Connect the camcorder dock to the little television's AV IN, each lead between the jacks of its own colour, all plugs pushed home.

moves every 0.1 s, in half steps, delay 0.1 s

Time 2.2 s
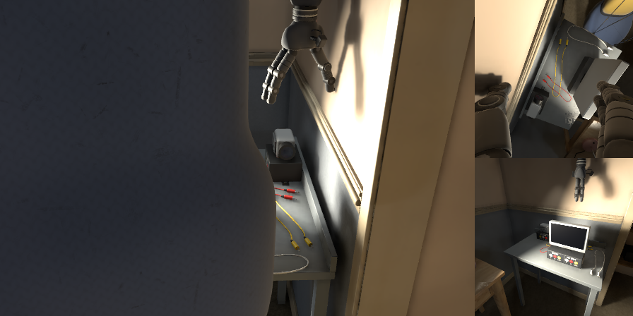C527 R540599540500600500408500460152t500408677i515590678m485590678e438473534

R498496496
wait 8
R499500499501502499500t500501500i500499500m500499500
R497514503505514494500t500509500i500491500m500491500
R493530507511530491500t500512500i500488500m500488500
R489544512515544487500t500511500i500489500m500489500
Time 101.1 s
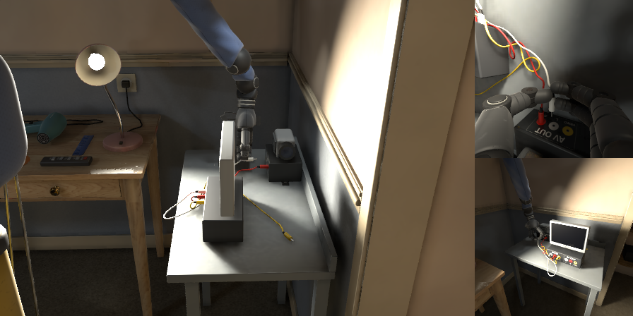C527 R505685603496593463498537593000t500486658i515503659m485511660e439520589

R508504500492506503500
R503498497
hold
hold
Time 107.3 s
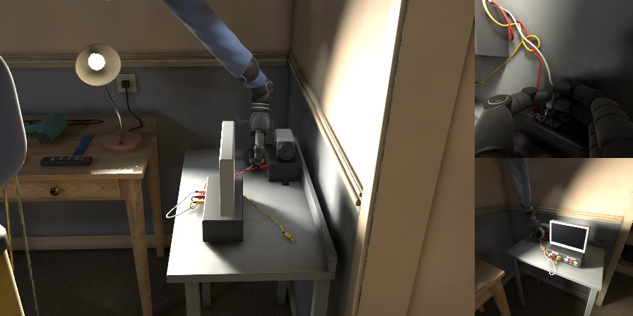C527 R516689604494589454496546589000t500486659i515508664m485509660e446534582

hold
Rt500506496i500493493m500496497
R504494493t500497499i500505495m500505499
Rt500491501i500511495m500512500
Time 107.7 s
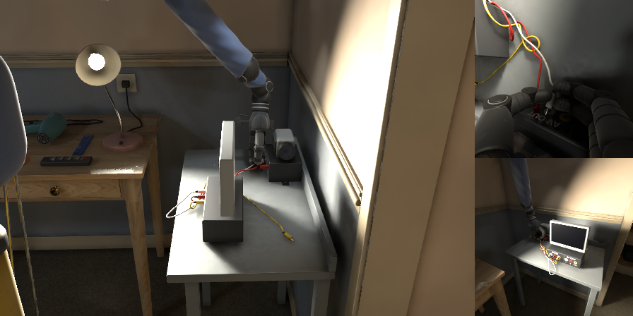C527 R516689604494589454496546589001t500486659i515509664m485509660e446533582

R503492494t500490502i500513496m500513501
Rt500492501i500511500
Rt500497499m500504500
hold
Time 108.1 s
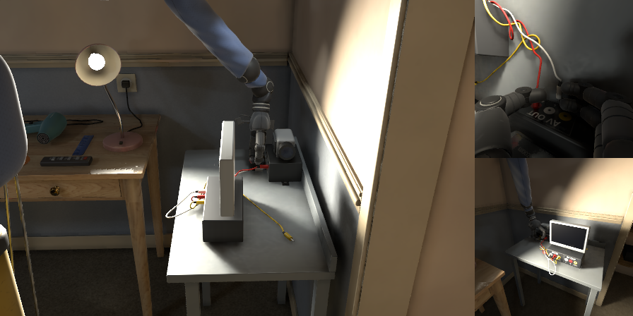C527 R517689604494589454496546589023t500476660i515521660m485522660e446534582

hold
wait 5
R500490492
R500488489
hold
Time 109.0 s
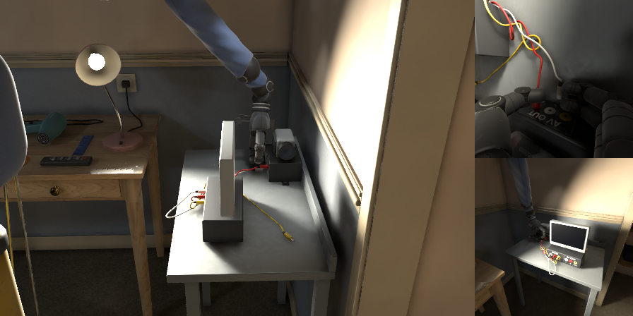C527 R517689604494589454496546589024t500476658i515522660m485522660e446533582

hold
hold
R500484492
R499476486
R500476473500494494500
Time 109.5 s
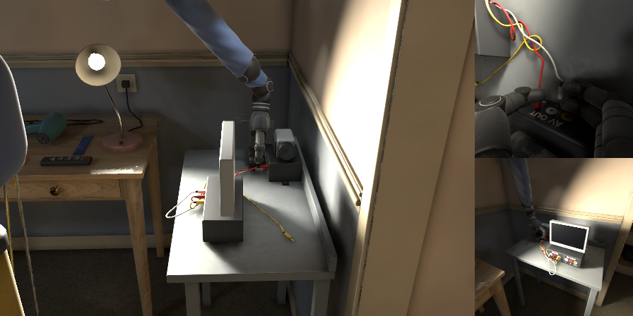C527 R516688603494589454496546589024t500476658i515522660m485522660e445532583

R501486463501490490500
R504496463501492493500
R506506470
R505516480
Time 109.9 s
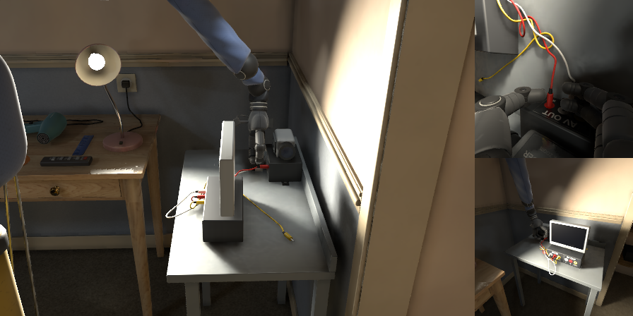C527 R517686597500589454494546589024t500476658i515522660m485522660e442526586

R504516490
R503508494
hold
Rm500500501
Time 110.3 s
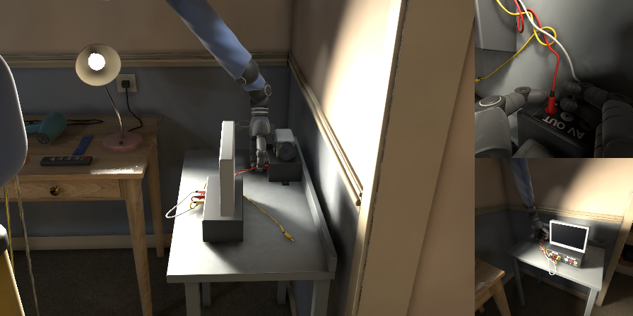C527 R518690595500589454493546589024t500476658i515522660m485522659e444529584

hold
hold
Rm500501501
R500496497
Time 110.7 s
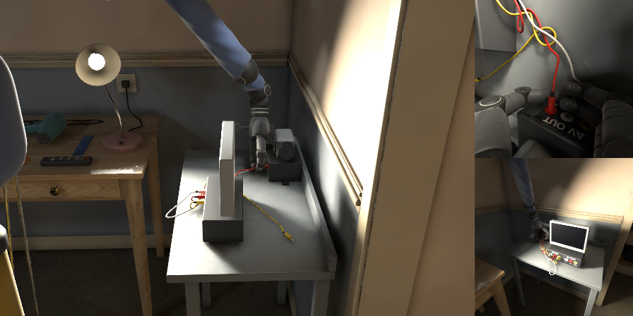C527 R518690595500589454494546589023t500476658i515522660m485521660e444529584

hold
hold
R498496496m500502501
hold
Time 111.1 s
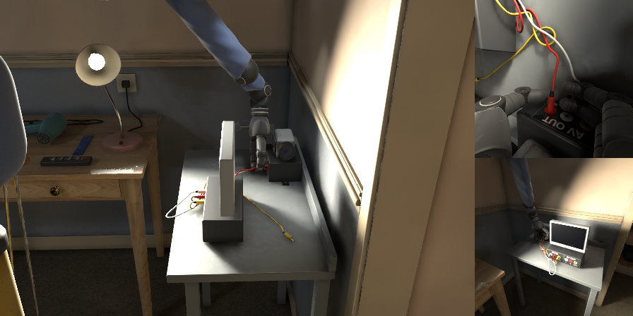C527 R518690595500589454493546589023t500476658i515522660m485521660e444529584

hold
hold
hold
R500498494m500503501
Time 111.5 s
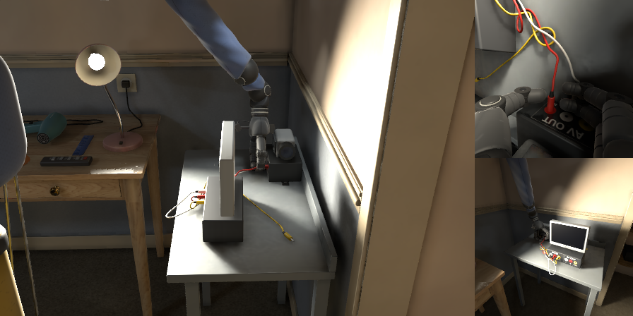C527 R518690595500589454494545589023t500476658i515522660m485521660e444529584

R498500496
R491500495500504500500m500503502
R484498494500508500500
R473498494499514501500
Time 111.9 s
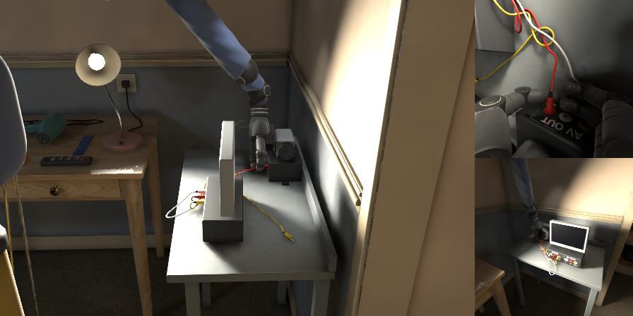C527 R518690596500589455495545589023t500476658i515522660m485521659e444529584

R464498494499518501500m500504503
R455498496499522501500m500505503
R448498501499524501500
R448498504499520501500
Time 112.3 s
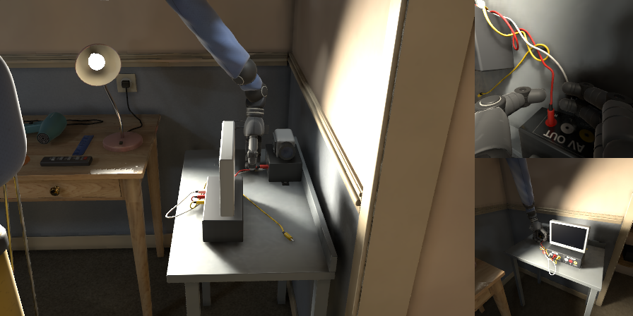C527 R511690596494589456506545589023t500476658i515522660m485520659e443527585

R452496505499514501500m500502501
R459494506m500499499
R468492506m500498498
R480490501
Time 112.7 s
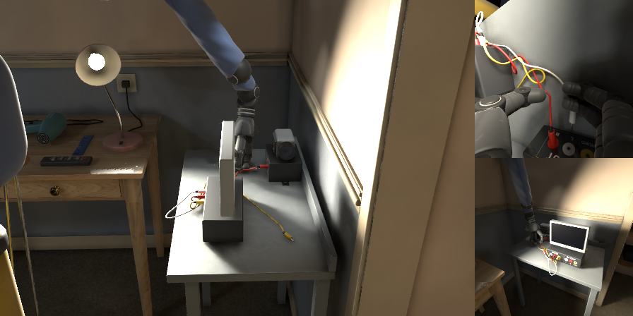C527 R501691597489589456515545588025t500476658i515522660m485524662e441524587

R494486497
R501474496508500497500m500499500
R503460494518502495500
R503456503528502493500
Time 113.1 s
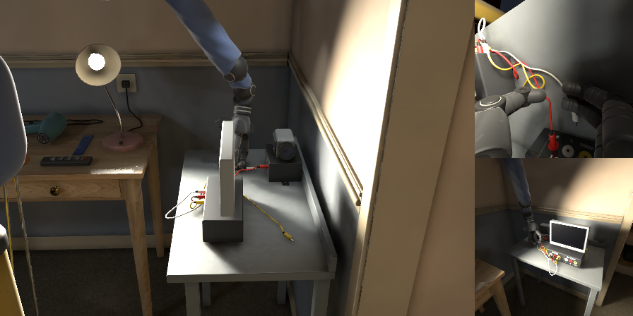C527 R499688598490590458515543589024t500476658i515522660m485523660e438520590

R506462508534502493500
R512478516535504491500e486486512
R515492519535504491500e496502502
R518502519531502493500
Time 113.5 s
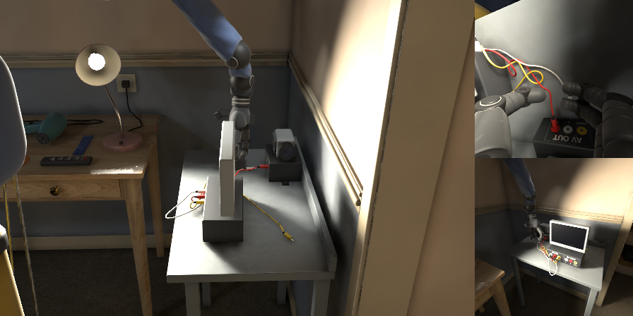C527 R500682600495597476518525595024t500476658i515522660m485522660e431511595

R515504519528502496500
R512506514522502496500
R509504508517502496500
R504500504510500498500
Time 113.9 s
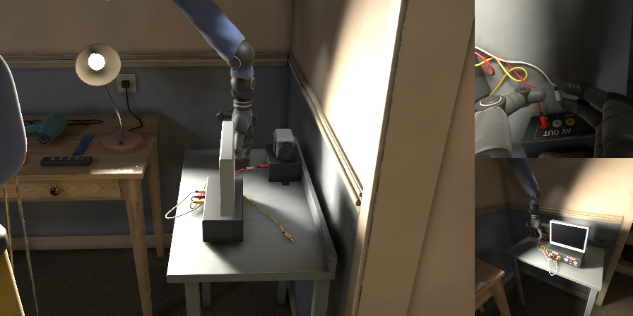C527 R504683605499600498521502598024t500476658i515522660m485522660e431511595

hold
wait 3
R499498499
hold
R499498499
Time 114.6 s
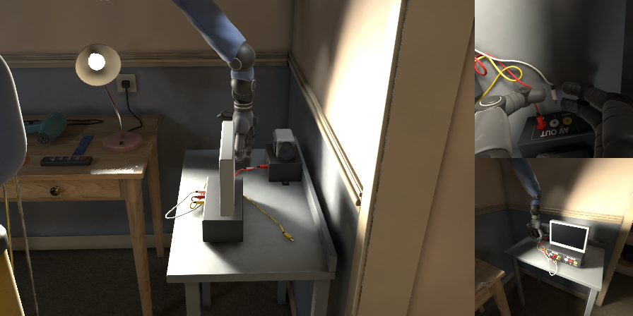C527 R504683606500600502521498598024t500476658i515522660m485522660e432511595

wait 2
R504512498501496499500
R510526498501492499500
R511532497501490499500
R511530497501490499500
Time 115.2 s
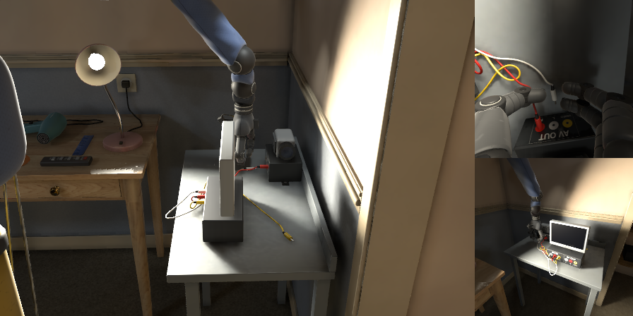C527 R505685606501600502519498598024t500476658i515522660m485522660e434513593

R506530497
R500528500
R499524499500500500500
R499516499t500501500
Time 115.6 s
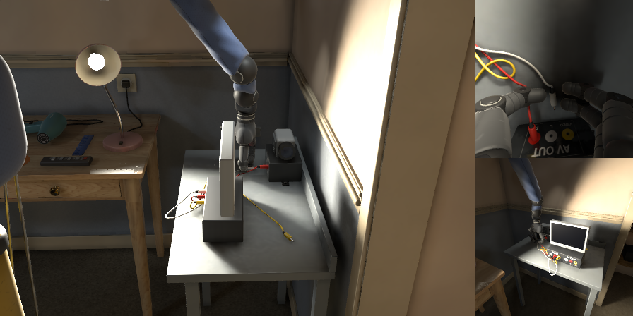C527 R507694606501600503514497599024t500476658i515522660m485522660e438518590

R498508496
R499504499
R499502499t500500501
Rt500503501i500496500m500496500
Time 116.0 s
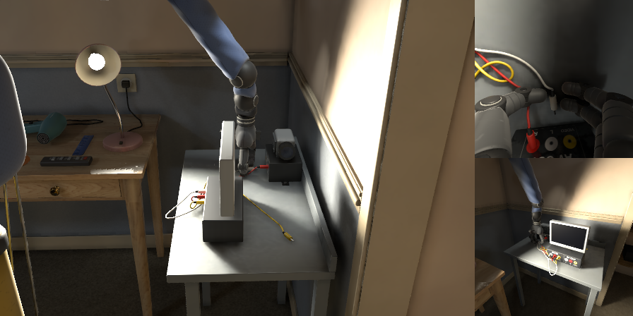C527 R507696606501600502514497599023t500477658i515522660m485522660e439520589

Rt500504501i500495500m500495500
hold
Rt500503501i500495500m500495500
Ri500495500m500495500
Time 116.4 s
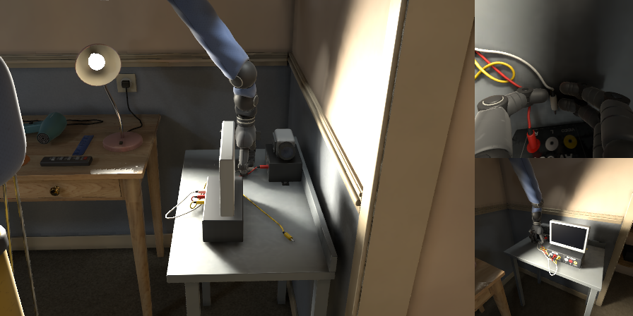C527 R507696606501600502514498599017t500480658i515519660m485519660e439520589

Rt500503501i500495500m500495500
Rt500503501i500495500m500495500
Rt500503501i500495500m500495500
Rt500498501i500495500m500501500
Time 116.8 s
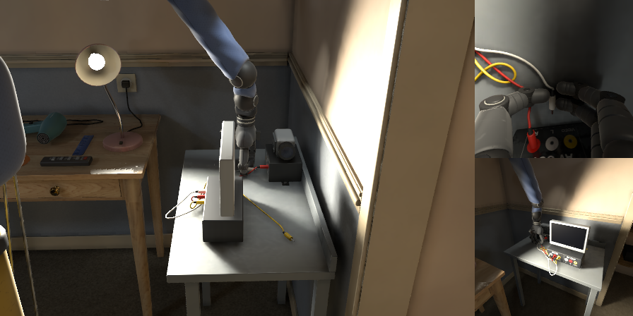C527 R507696606501600502514498599008t500482658i515513660m485513660e439520589

Ri500495500
Ri500495500m500502500
Ri500495500
Ri500495500
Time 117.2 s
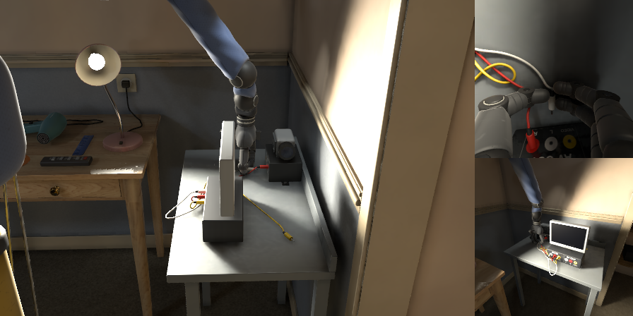C527 R507696606501600502514497599006t500481658i515507660m485513660e439520589

Rt500503500i500499500m500498500
Rt500507498i500497498m500495498
Rt500511496i500494496m500492496
Ri500493496m500491496
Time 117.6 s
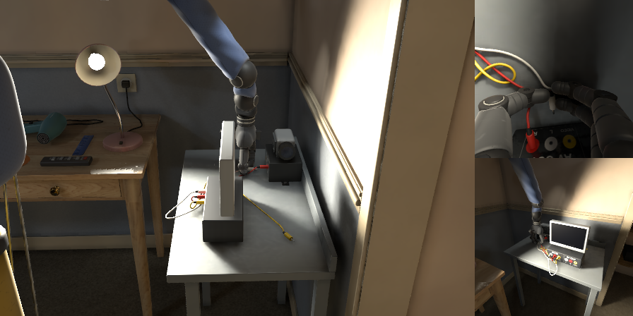C527 R507696606501600503514497599004t500483658i515505660m485513660e439520589

R499494499t500510496
R497484497
R497474497t500508496
R500466497t500506497i500494497m500492497
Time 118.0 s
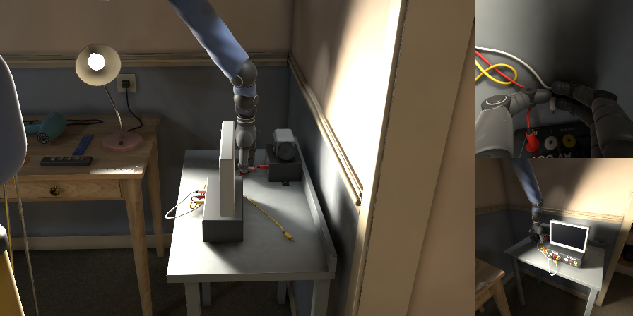C527 R507695606501600503514497599001t500485657i515505660m485513660e439519589

R500462497
R499464499
R497476497t500505498m500493496
Ri500495498m500494497
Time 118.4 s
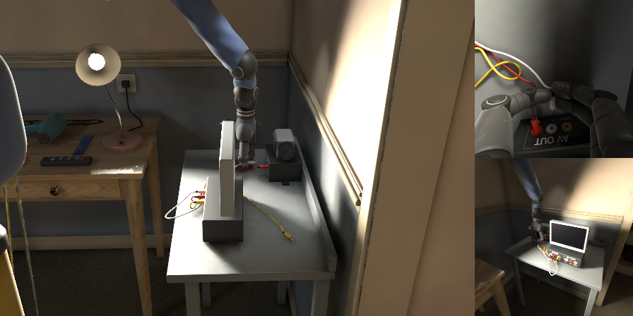C527 R507688606501600503514497599001t500485658i515505660m485513661e435515592

hold
Rt500505498
R500496500
R501492499490498499500
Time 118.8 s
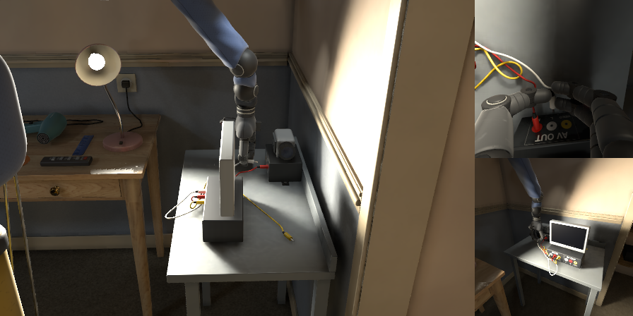C527 R507687606501600503514497599001t500485658i515505661m485512661e435515592

R506492497479496497500
R508492497470494494500t500506497i500495497m500494497
R510494495466494493500
R511496497464494492500i500494496m500493496
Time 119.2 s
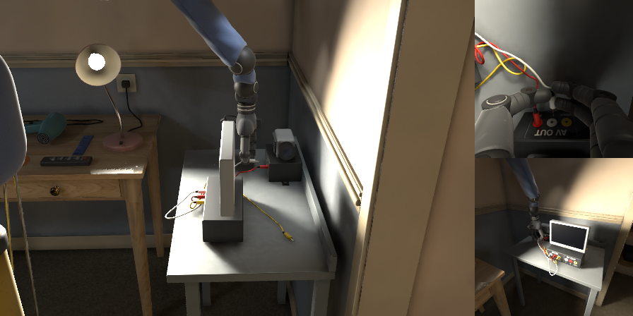C527 R508687605503599490511510599001t500485659i515505661m485512661e434514593

R508500497463494493500t500508496i500493496m500492496
R507500495467496494500t500509495i500492495
R507500495473496494500t500510495m500491495
R508500494477496495500t500511494i500491494m500490494
